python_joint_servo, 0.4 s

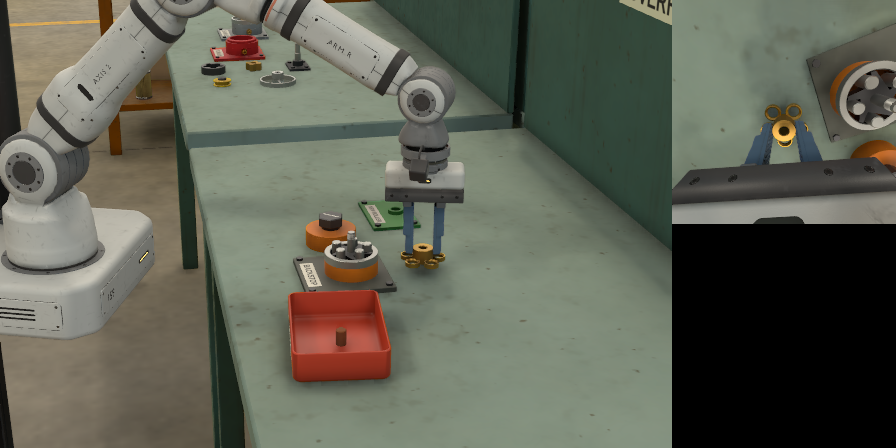R joints 6 37 82 0 61 -101, 671 -64 40, 0 0 -100, -100 -9 0, 29. Torso joints 391. Camera 815 -1568 680, -17 91 -37, 98 18 0
arm.servo_j([0.103, 0.642, 1.433, -0.004, 1.062, -1.764])
arm.gripper.move(0.029)
torso.move(0.391)

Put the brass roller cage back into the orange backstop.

arm.servo_j([0.162, 0.446, 1.583, -0.003, 1.108, -1.823])
arm.gripper.move(0.000)
